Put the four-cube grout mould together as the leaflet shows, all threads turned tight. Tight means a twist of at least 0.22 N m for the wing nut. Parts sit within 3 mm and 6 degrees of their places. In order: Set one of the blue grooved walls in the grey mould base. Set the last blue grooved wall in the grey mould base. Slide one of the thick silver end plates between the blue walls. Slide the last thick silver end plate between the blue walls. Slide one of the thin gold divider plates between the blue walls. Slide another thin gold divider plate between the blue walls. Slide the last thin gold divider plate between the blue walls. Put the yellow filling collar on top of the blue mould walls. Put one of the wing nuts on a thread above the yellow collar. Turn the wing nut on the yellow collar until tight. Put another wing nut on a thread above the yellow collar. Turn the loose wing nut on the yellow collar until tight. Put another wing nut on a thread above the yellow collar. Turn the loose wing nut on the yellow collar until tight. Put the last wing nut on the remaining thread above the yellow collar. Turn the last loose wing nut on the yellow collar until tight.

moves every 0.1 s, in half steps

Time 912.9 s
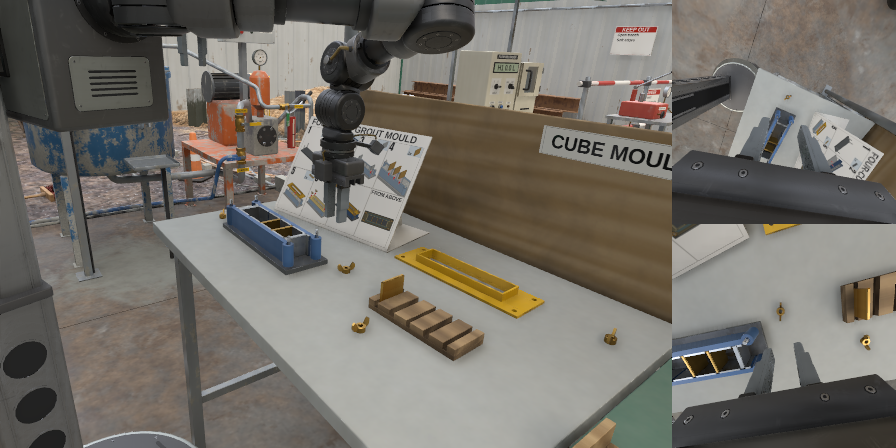C521 R505585468500600500561500421028e534489427 L411517557500600500568500574040e352421560

R609502392
R604500397500496500500
R597502404
R577512420e484502408
R557528443e488506445
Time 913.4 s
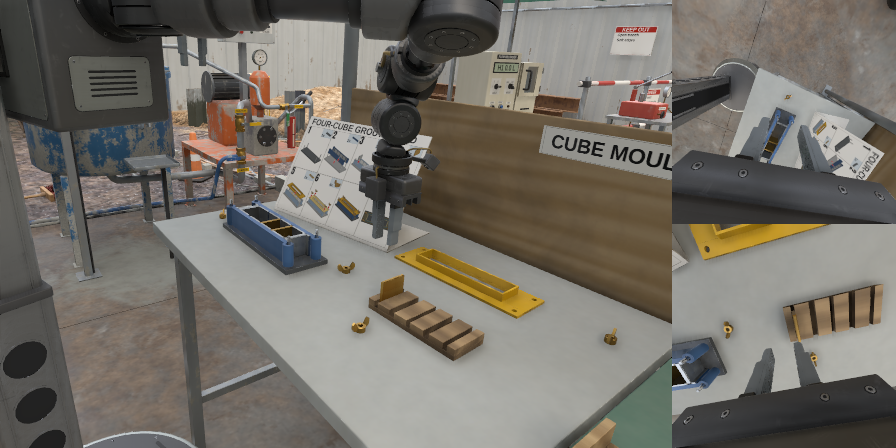C521 R527586445499600501562501422028e532489393 L411517557500600500568500574040e352421561

R535550466e495512483
R519560483e499522504
R507550493
R502530498500498498500
R498512500
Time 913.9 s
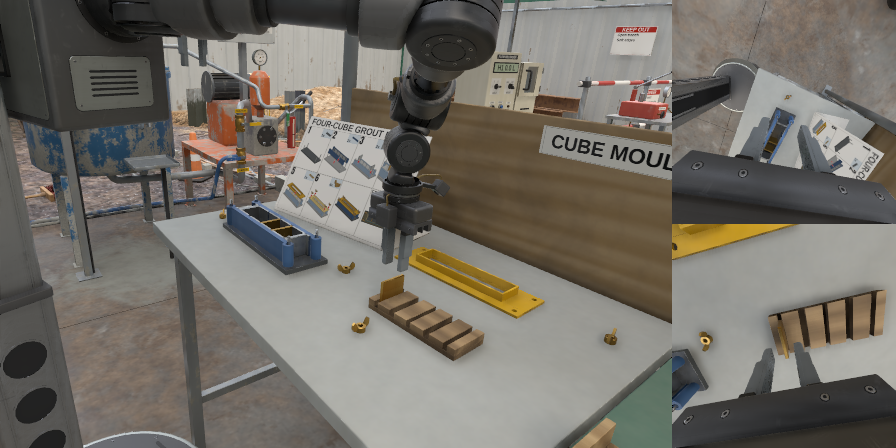C521 R530597442500600500563500422028e532492391 L411517557500600500568500574040e352421560

hold
hold
hold
R500502500
R500514500
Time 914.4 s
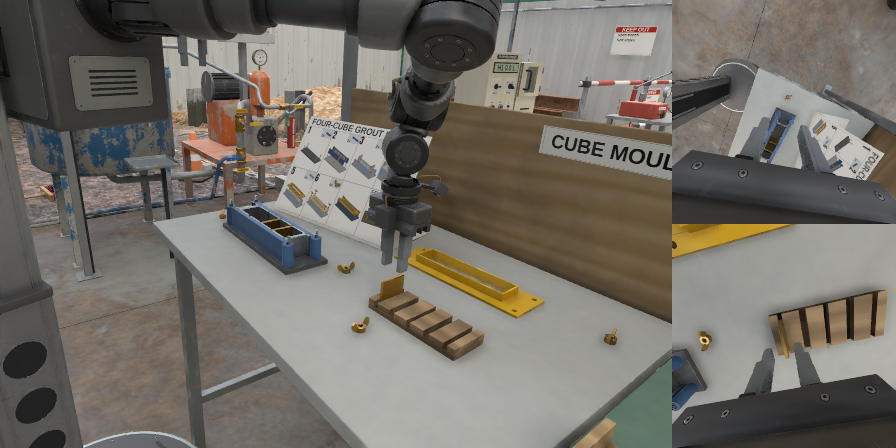C521 R530597442500600500563500422028e532493392 L411517557500600500568500574040e352421560

R500528500
R500544502
R500552502
R500544500500502500500
R500528500
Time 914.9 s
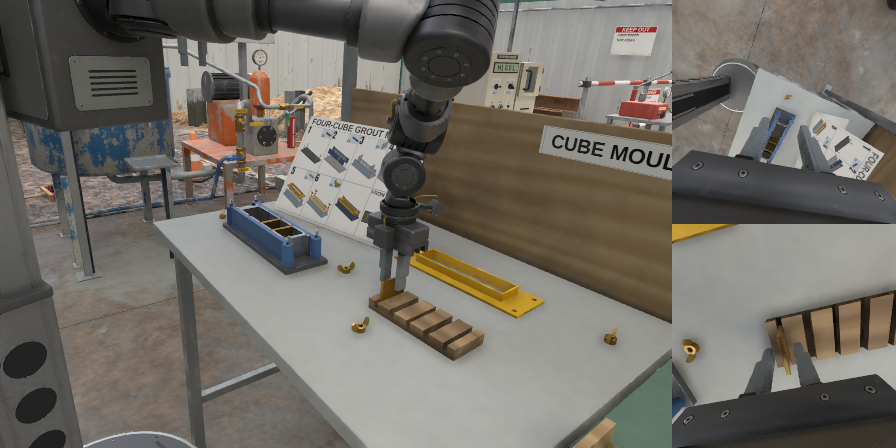C521 R530607442500600500562500422028e533497395 L411517557500600500568500574040e352421560

hold
R498502500
hold
R498500500500500500472
R500500500
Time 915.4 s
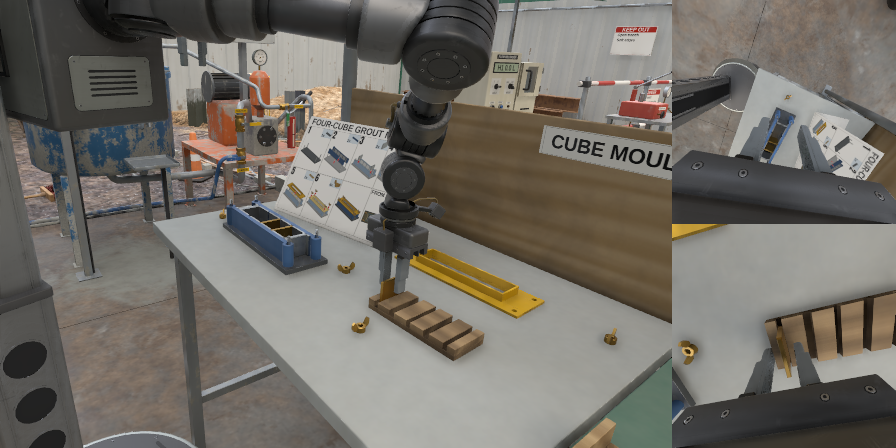C521 R530608442500600500562500422028e533498396 L411517557500600500568500574040e352421560

hold
hold
hold
hold
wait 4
R500482500
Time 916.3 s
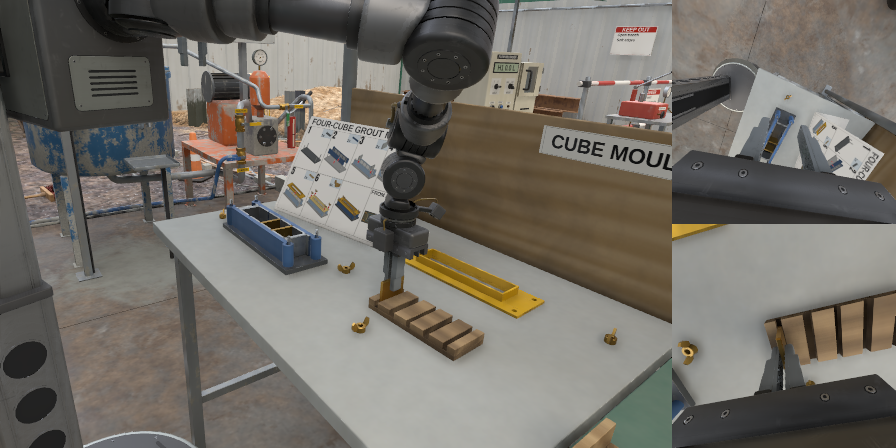C521 R530608442500600500562500422005e533498396 L411517557500600500568500574040e352421560

R500462500
R498424502
R490398508
R473398528e502458498
R452424550e511464541
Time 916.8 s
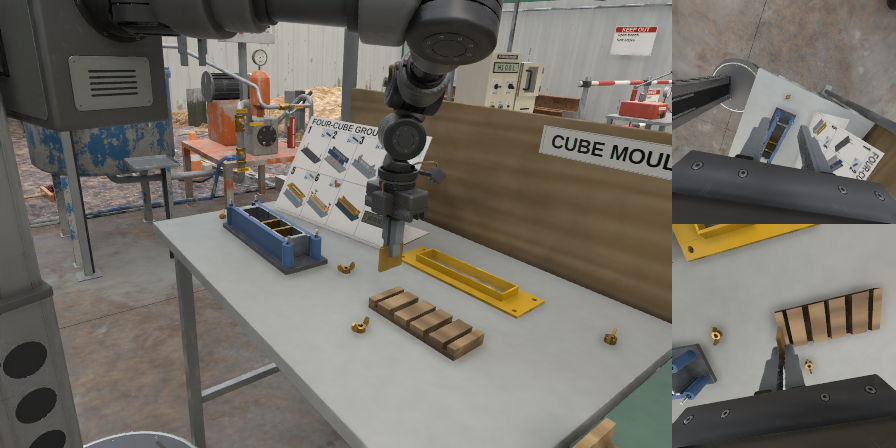C521 R527589445500600501562500422005e532491391 L411517556500600500568500574040e352421561

R427458578
R409480599498502502500
R392496613
R387498618
R388500616502502500500e484504670
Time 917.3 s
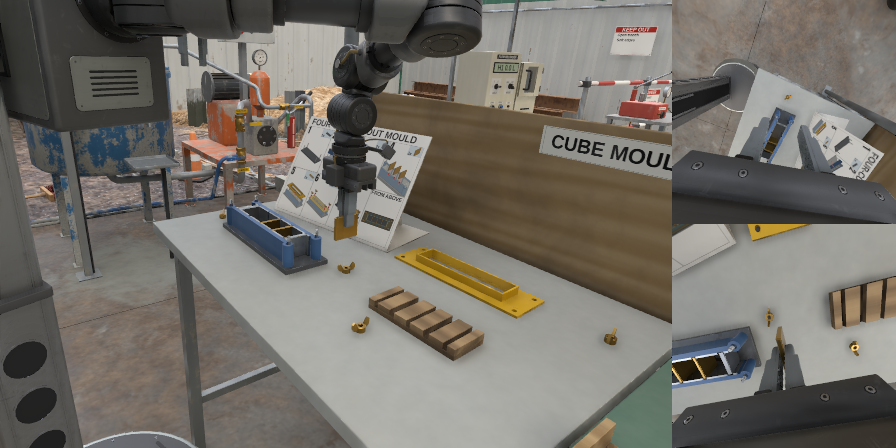C521 R505586469500600499562500421005e535489420 L411517557500600500568500574040e352421560

R390498612
R391498610
R390498612500502500500
R392498613
R392500613500504500500e422506640
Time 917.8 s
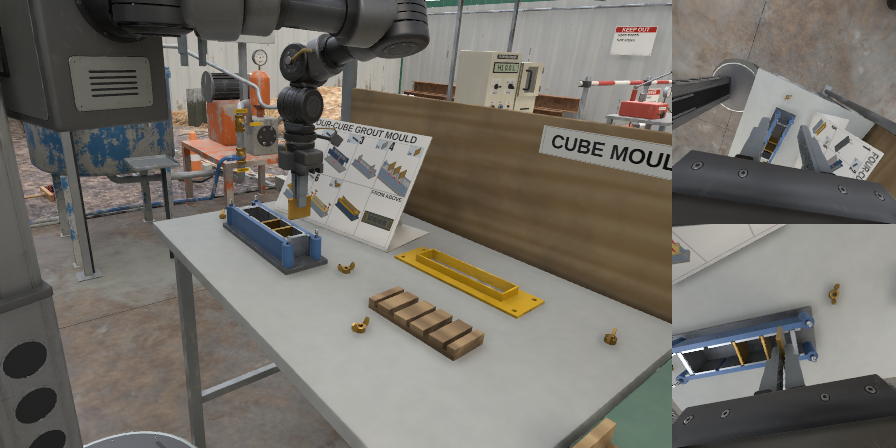C521 R480586496500600500560500420005e524491458 L411517557500600500568500574040e352421560

R395498607e414504627
R400498604e410500614
R410498592e414486596
R428504574e423482576
R450508554502502500500
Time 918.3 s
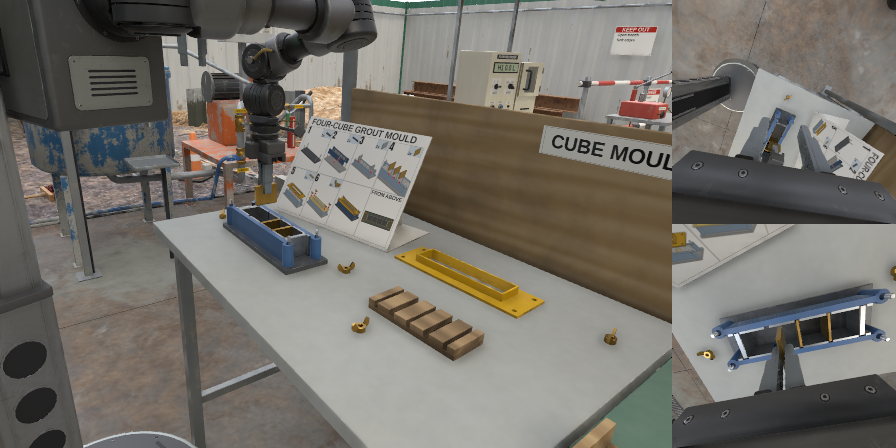C521 R459586518500600500559499419005e504490485 L411517557500600500568500574040e352421560

R467514535
R483520517
R493518507
R498512502
R500506500
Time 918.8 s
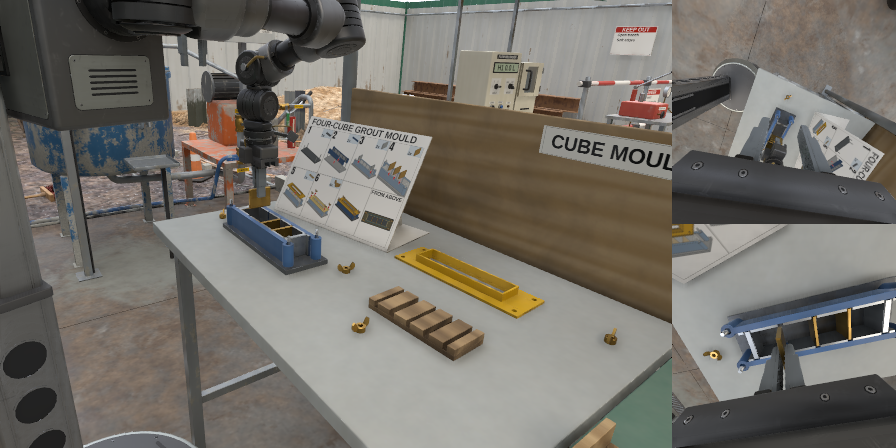C521 R456590521500600500559500419005e499493489 L411517557500600500568500574040e352421561

hold
hold
hold
R498514500
R498528498
R498534498
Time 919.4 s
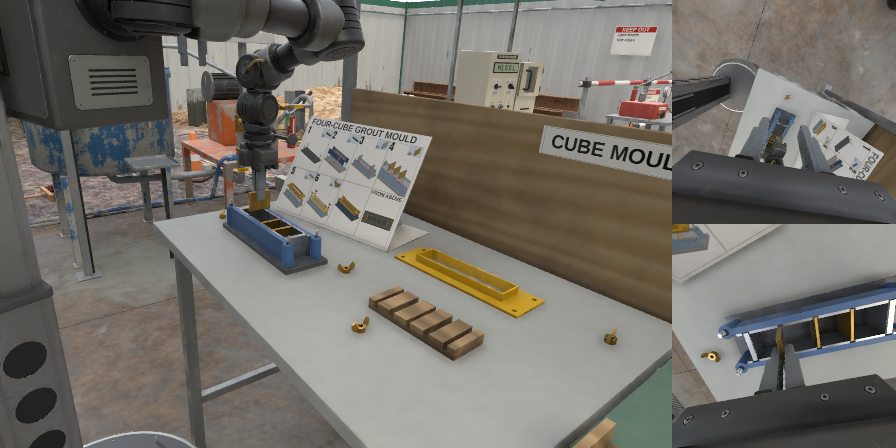C521 R456593521500600500559500419005e499495489 L411517557500600500568500574040e352421561

R500528500
R500534500
R500544500
R500550498
R500546500
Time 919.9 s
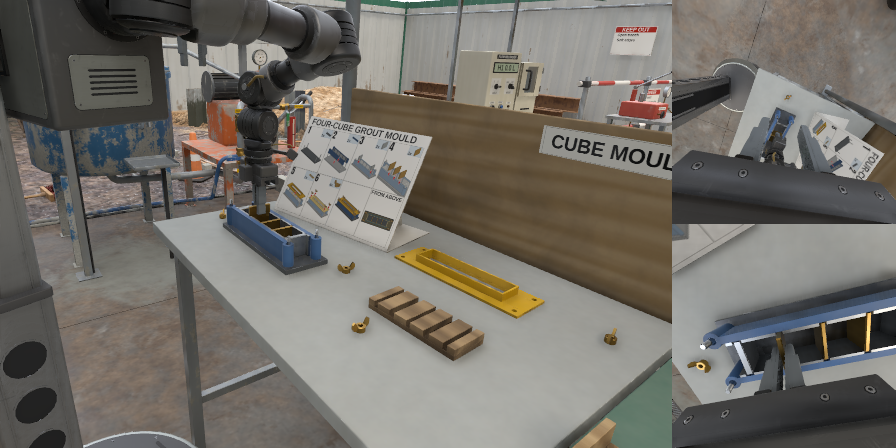C521 R456602521500600500559500419005e497502489 L411517557500600500568500574040e352421561

R500534500
R500522500
hold
hold
hold
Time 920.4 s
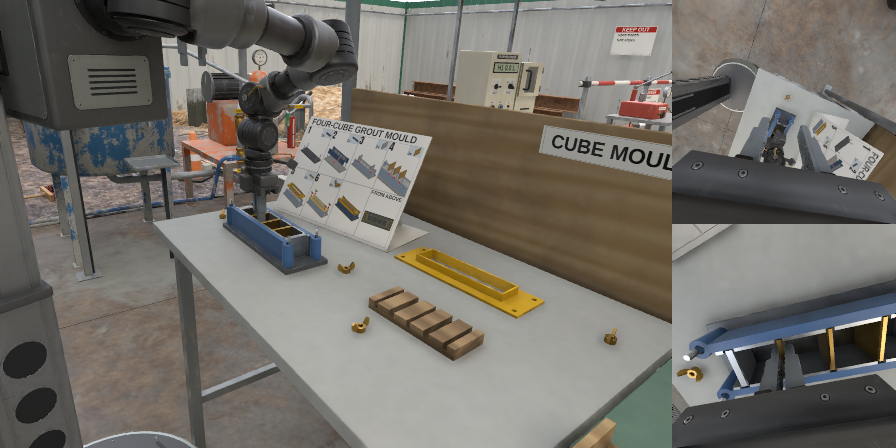C521 R456607521500600500559500419005e497506489 L411517557500600500568500574040e352421561

hold
R500500500
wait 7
R500500500500500500517
R500502500
hold
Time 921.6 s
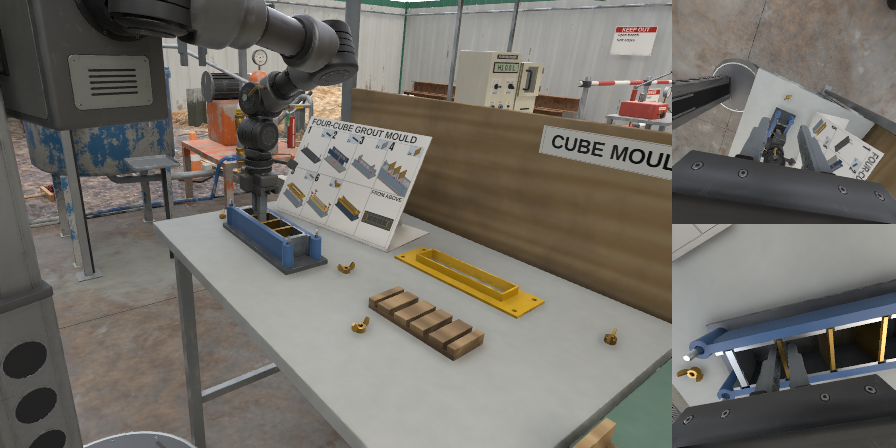C521 R456607521500600500559500419019e497506489 L411517557500600500568500574040e352421561

hold
hold
R500496500
R500484500
R500448500
R505414497500502500540
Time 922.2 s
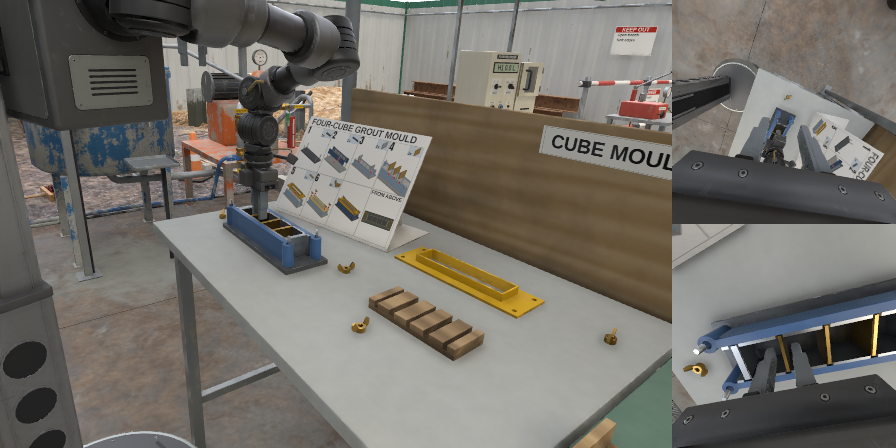C521 R456601521500600500559500419022e497503489 L411517557500600500568500574040e352421561

R520396491500508500540
R540406483498516500540
R577434469498528500540
R607466456500538500536e578466427
R634488447500548500500
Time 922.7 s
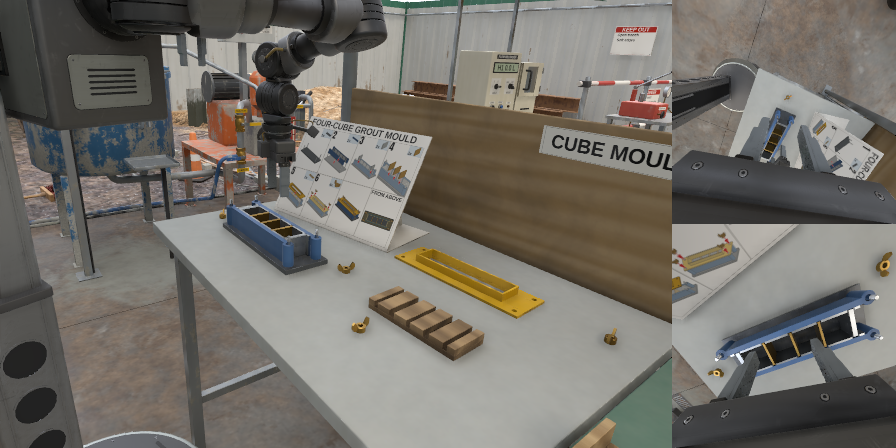C521 R471585515500600500541500409079e509490480 L411517557500600500568500574040e352421561

R642496444500552500500
R645500441498554500500
R645500441500554500500
R642500442500554500500
R642500442500552500500e549496399
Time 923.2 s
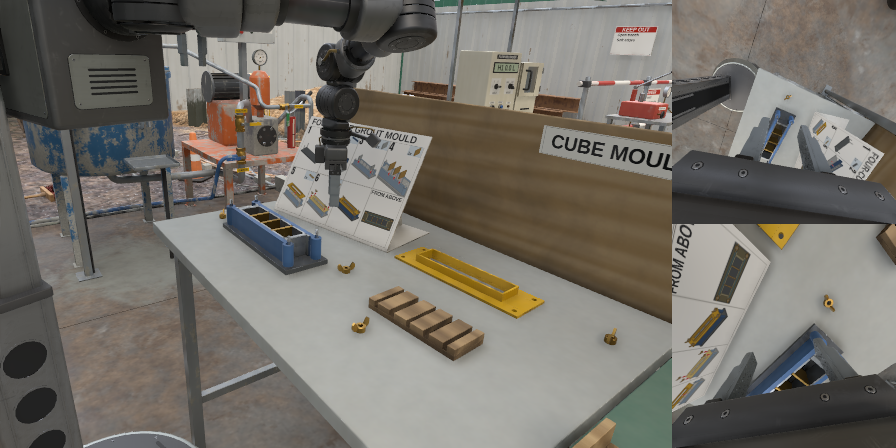C521 R505585501500600500499500400079e527489454 L411517557500600500568500574040e352421561

R646500443500554500500e537492405
R649500441500554500500
R646500443500554500500
R645500441498554498500
R642500444498554498500
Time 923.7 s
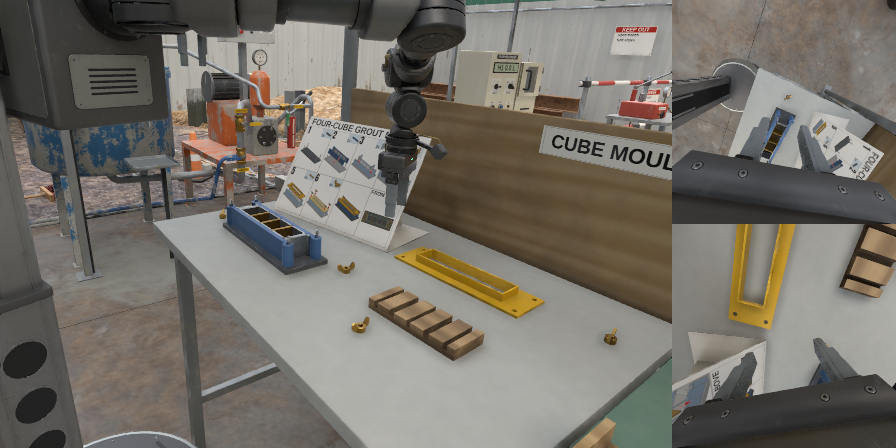C521 R539585487500600500456500410079e533489434 L411517557500600500568500574040e352421561

R642498444500554498500
R636500447500550500500e503504484
R629502448500548498500e500504498
R609516457500540498500
R583534468500530498500
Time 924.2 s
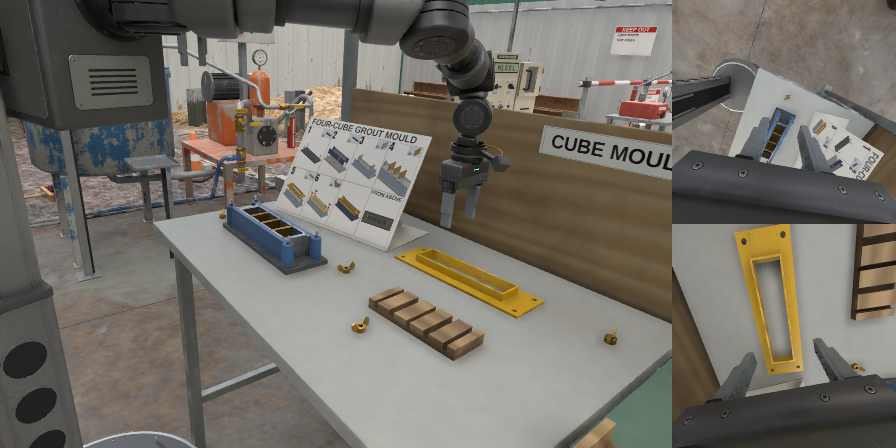C521 R569586474500600500425500433079e534490431 L411517557500600500568500574040e352421561

R550556483500518500500
R524566492
R509554497498504498500
R502532498
R500510502500500498500
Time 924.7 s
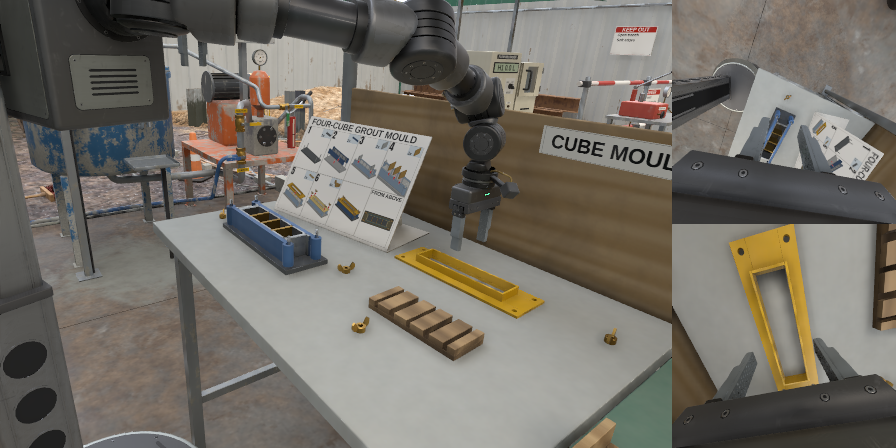C521 R574598473500600500421500438079e532500437 L411517557500600500568500574040e352421561

hold
hold
hold
hold
hold
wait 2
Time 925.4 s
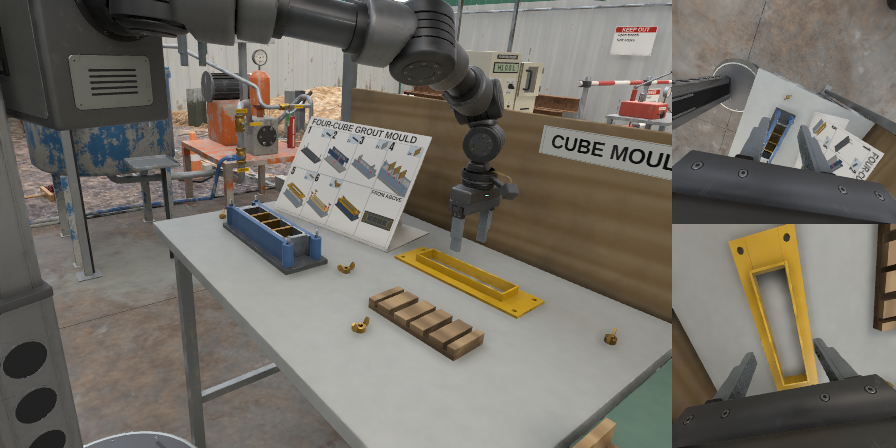C521 R573598473500600500422500438079e532500437 L411517557500600500568500574040e352421561

R500510500
R500526500
R498554500
R500572500
R498574500
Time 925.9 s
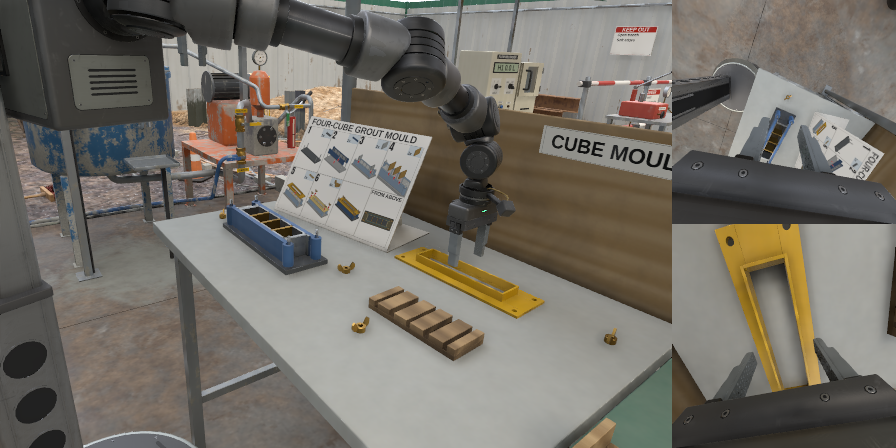C521 R573608473500600500422500438079e530506440 L411517557500600500568500574040e352421561

R500562500
R500540502
R500522502
R500506500
hold
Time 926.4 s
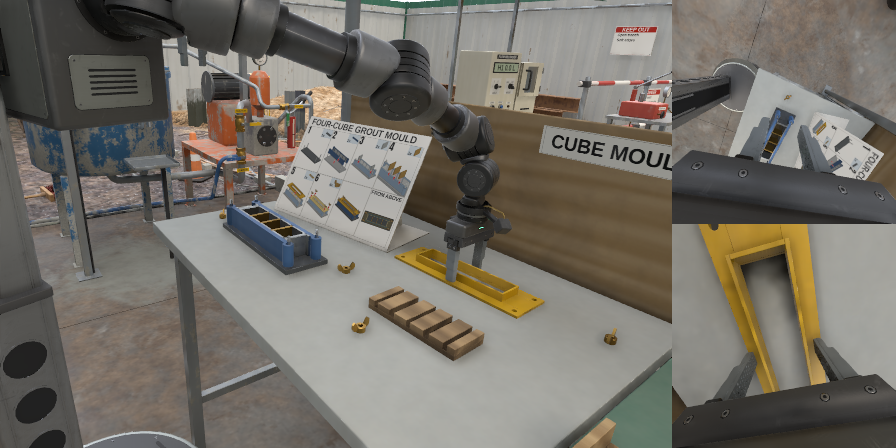C521 R573615473500600500422500438079e526514445 L411517557500600500568500574040e352421561

hold
R500500500500500500460
R500500500500500500460
R500500500500500500460
R500498500500500500460
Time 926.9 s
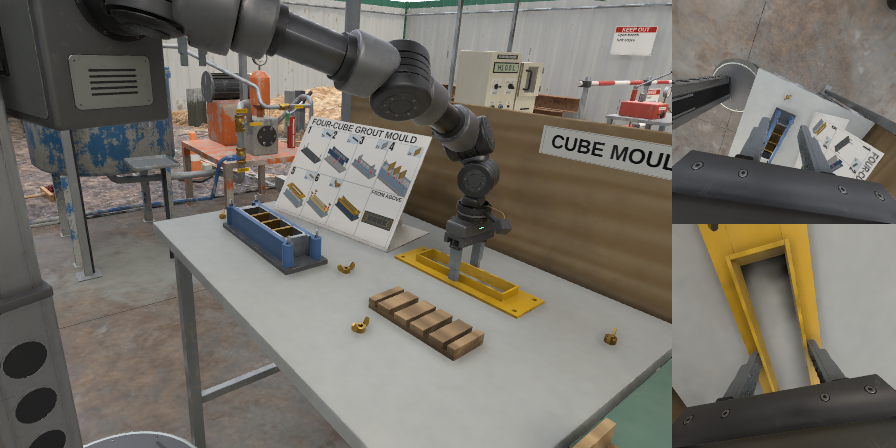C521 R573615473500600500422500438058e526514445 L411517557500600500568500574040e352421561

R500498500500500500460
R500498500500500500490
R500498500500500500490
R500498500500500500490
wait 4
R500482500
R500462500
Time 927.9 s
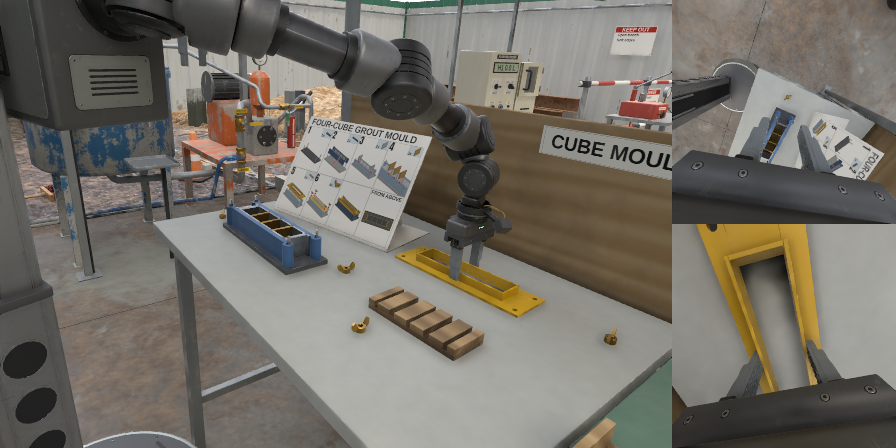C521 R573614473500600500422500438058e526514445 L411517557500600500568500574040e352421561

R500422500
R498386500
R498360500
R498356502e524402458
R498368502e512414468
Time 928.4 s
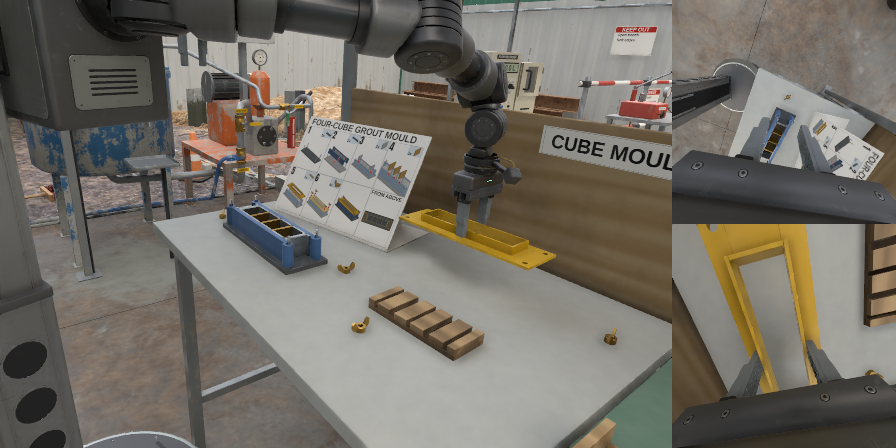C521 R573587473500600500422500438058e533495434 L411517557500600500568500574040e352421561

R496388501e508424477
R481420505e507450475
R461452511e504468476
R424478525500502500500e505482474 Le498500500
R394488536e502478480
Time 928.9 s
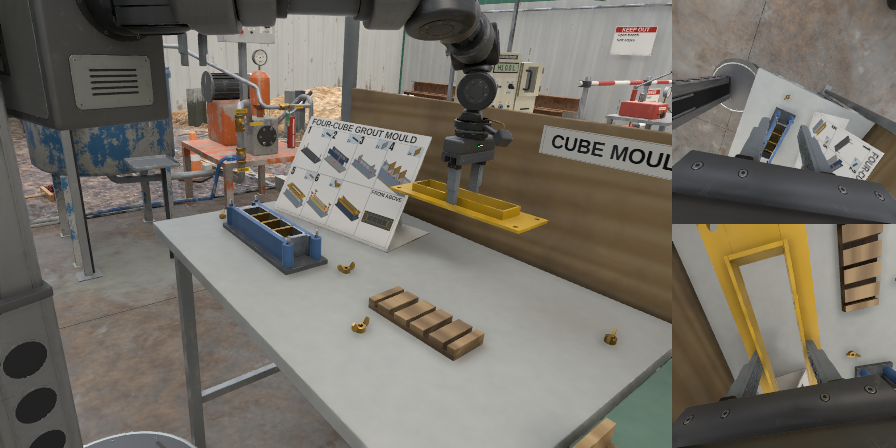C521 R565574476501600500421500439058e534484428 L411517557500600500568500574040e352421561

R364496545e499484492
R353496547e499492504
R349496548500500502500e495490526
R351496548502502502500e493484541
R351500548e487486559
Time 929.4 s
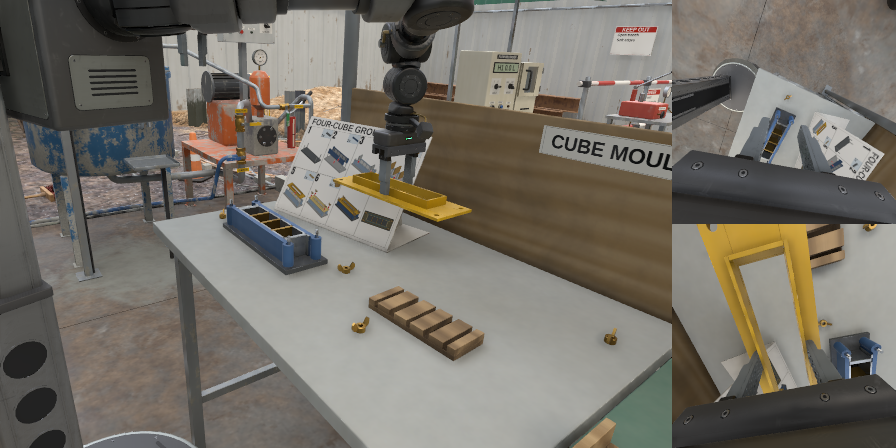C521 R531573487501600500420501440058e534481430 L411517557500600500568500574040e352421561

R351498548e484492568
R349500548500500502500
R351496548
R351496548e459490606
R351498546500500502500e447482614
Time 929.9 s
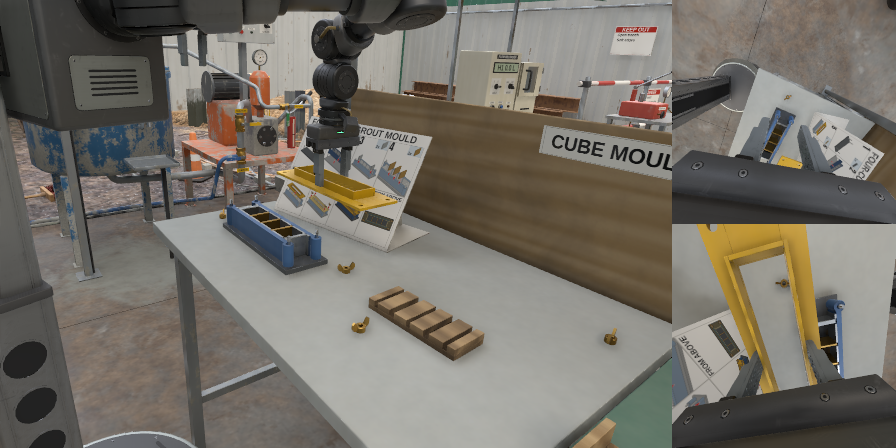C521 R500574498500600500420500441058e528480450 L411517557500600500568500574040e352421560

R358496546e436482617
R364498543500502500500
R381500540
R403510529
R431530522
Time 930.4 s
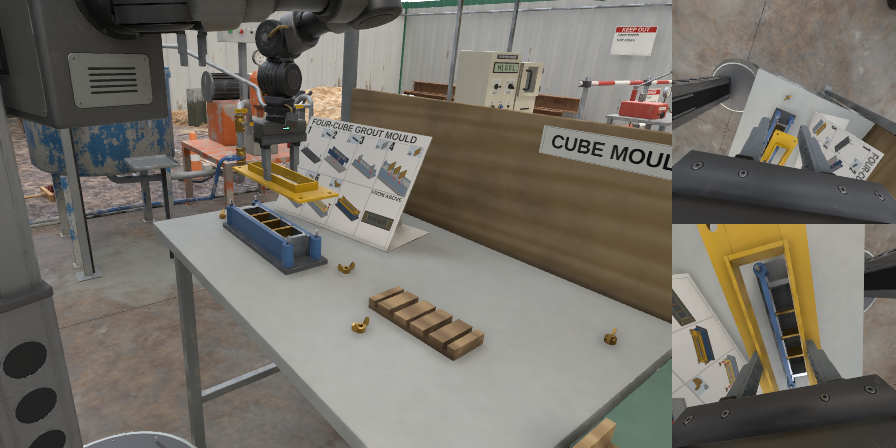C521 R469575508501600500419500442058e514480474 L411517557500600500568500574040e353420561

R455552514
R477564506
R489560502
R498542500e493528507
R498522500
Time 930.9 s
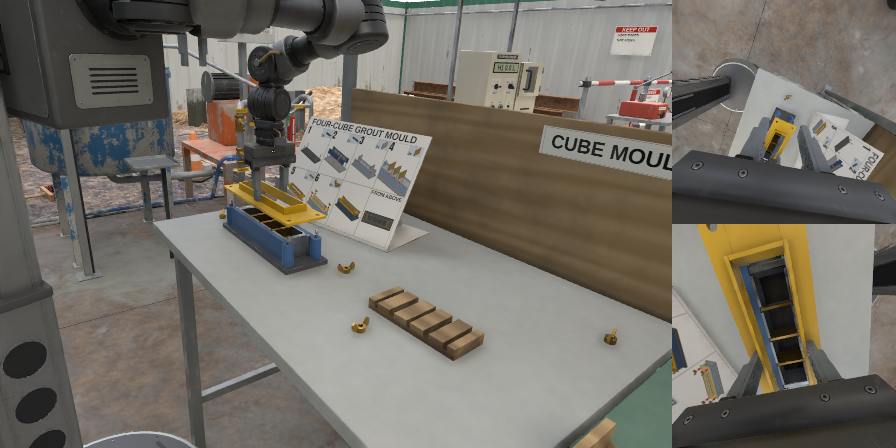C521 R464588510500600500419500442058e509491480 L411517557500600500568500574040e352420561

R500506500
hold
hold
hold
R498516500
R498532500
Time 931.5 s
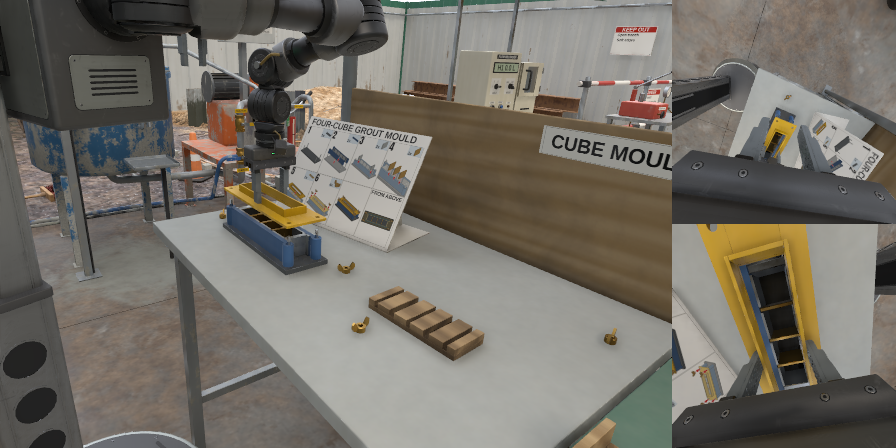C521 R464589510500600500419500442058e509492480 L411517557500600500568500574040e352421561

R498538498
R500528500
R500524500
R498524500
R498520498
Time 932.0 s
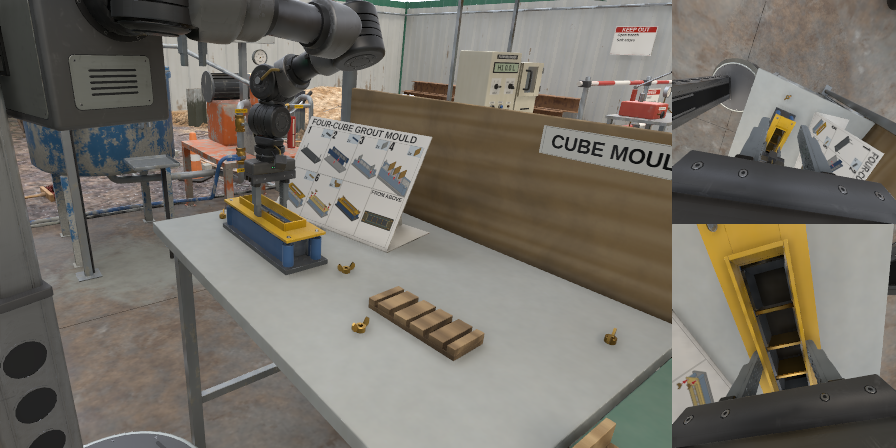C521 R464597510500600500419500441058e508498480 L411517557500600500568500574040e352421561

R498514500
R500506500
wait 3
R500498500
hold
hold
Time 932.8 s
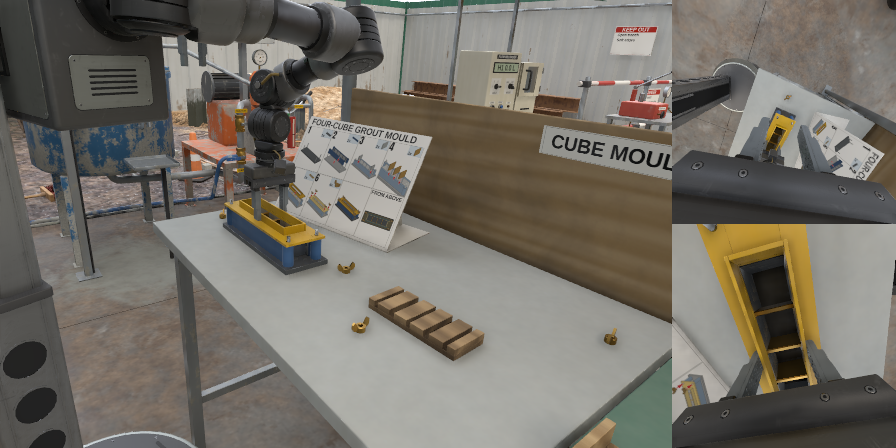C521 R464599510500600500419500442058e508500480 L411517557500600500568500574040e352421561

hold
R500500500500500500518
hold
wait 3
R500498498
R500492498
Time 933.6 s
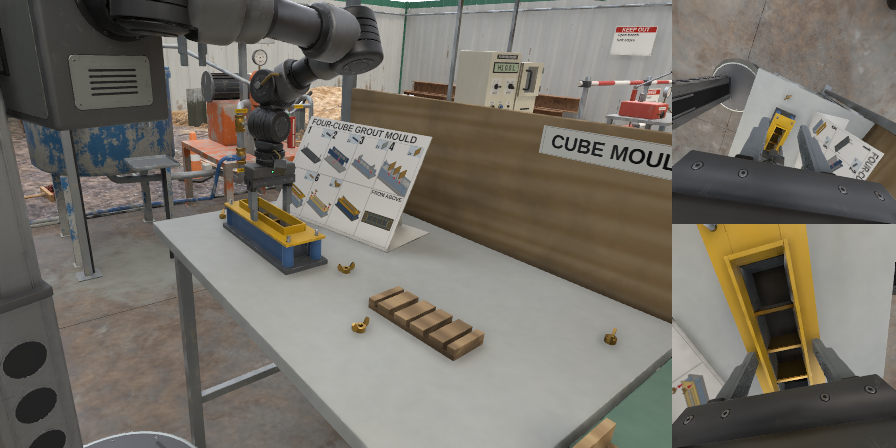C521 R464599510500600500419500442076e508500480 L411517557500600500568500574040e352421561

R503462496500498500500
R505428493500494500464
R523408472500482500500
R544410447500468500500
R572436415500450500500e568436415
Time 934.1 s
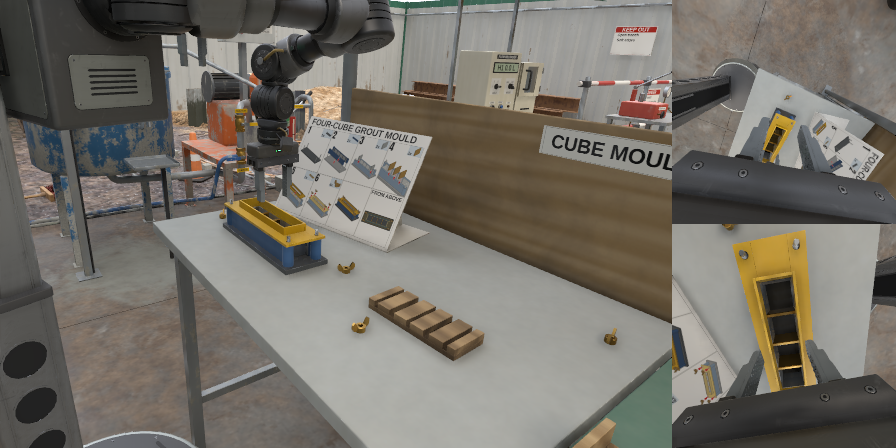C521 R468584505500600500425500434051e513488475 L411517557500600500568500574040e352421561

R588464396500438500500
R595488381498430500500
R593496377498428502500
R588500374498428500500
R582500372500428500500e552496333
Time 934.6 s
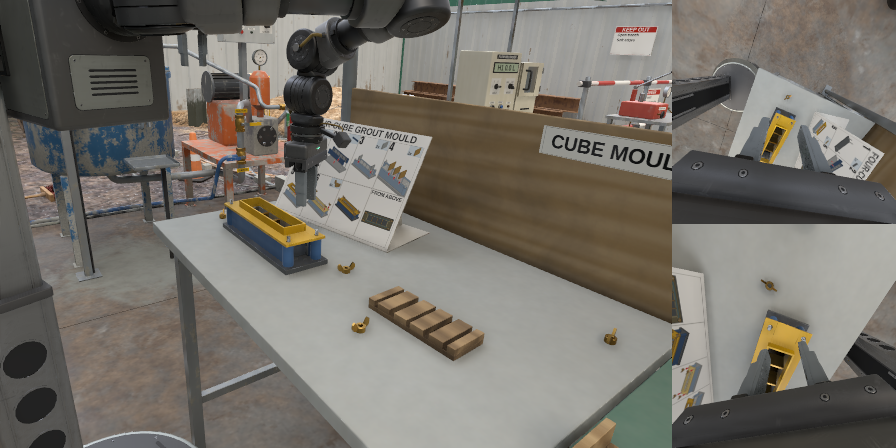C521 R489580478500600500471500404040e530483444 L411517557500600500568500574040e352421561

R577500367500428500500
R573498365500428500500
R568500362498428500500
R564502361498426498500
R557516364500428498500
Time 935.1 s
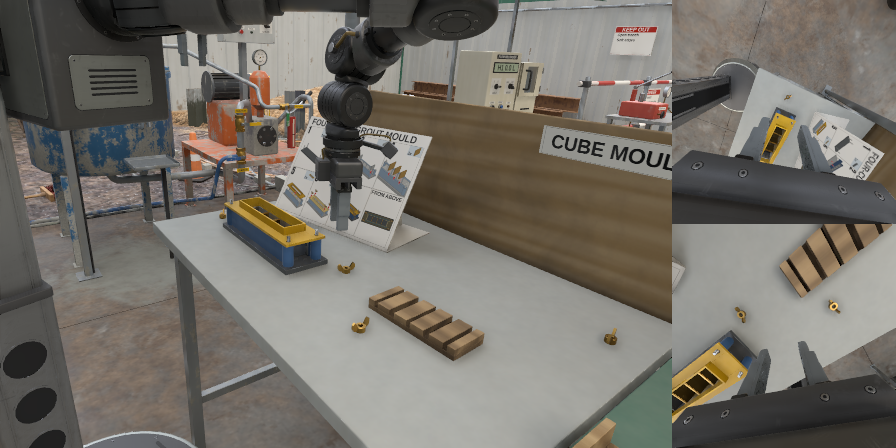C521 R505580447500600500528500404040e534484400 L411517557500600500568500574040e352421561

R550534367500432500500
R541562383500442500500
R533584408500454500500
R520590443498470498500
R512584470498482498500
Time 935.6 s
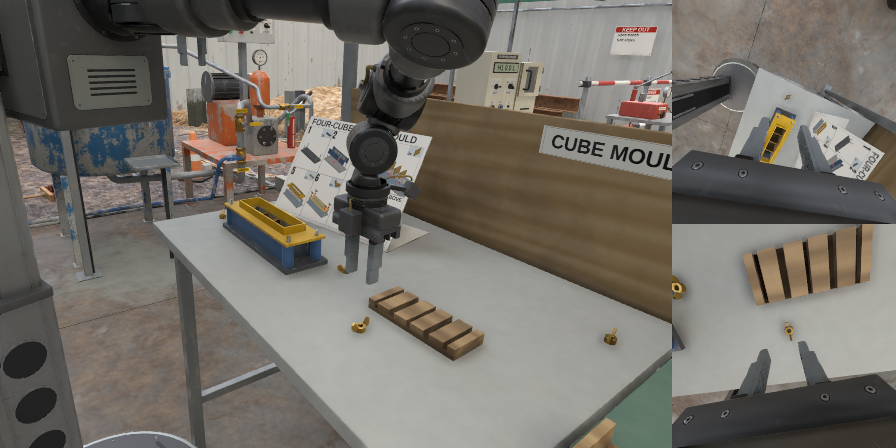C521 R514594421499600500565500424040e524492371 L411517556500600500568500574040e352421561

R506558491
R500534498
R500512500
hold
hold
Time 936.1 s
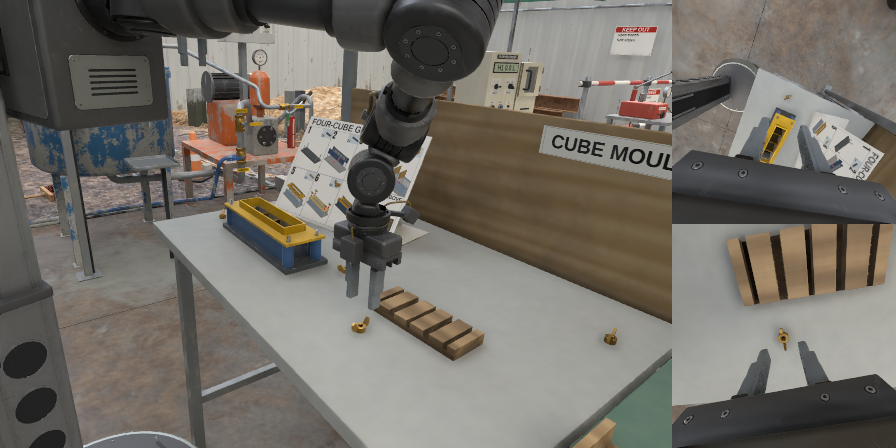C521 R514603420500600500568500427040e525494374 L411517557500600500568500574040e352421561

hold
hold
hold
R500516502
R500536502500502500500e504520509
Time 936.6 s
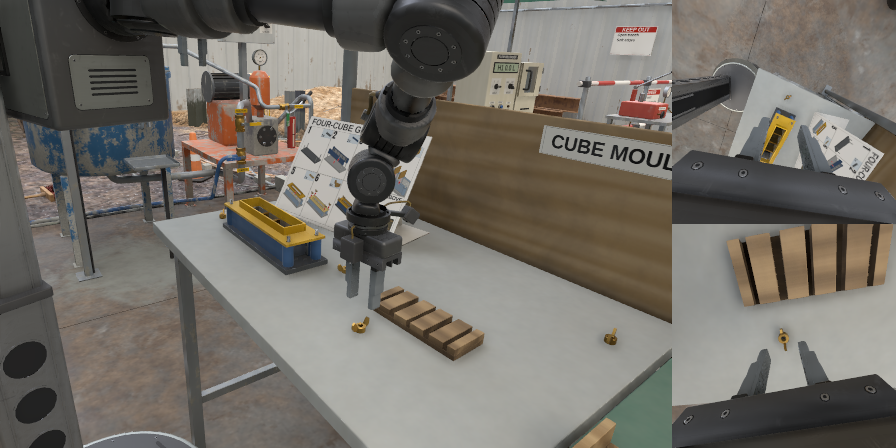C521 R515603420500600500568500427040e525494374 L411517557500600500568500574040e352421561

R498560500e507532519
R498568500
R500556500
R502534502
R500514500
